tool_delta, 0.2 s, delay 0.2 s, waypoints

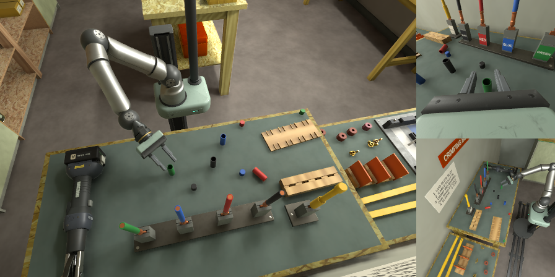R -144 754 355, 67 41 -62, -68 0 -73, 41. Base. Camera 1938, 1 85 53, 100 -1 0

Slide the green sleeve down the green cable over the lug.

R492501502500500500500 B500501500
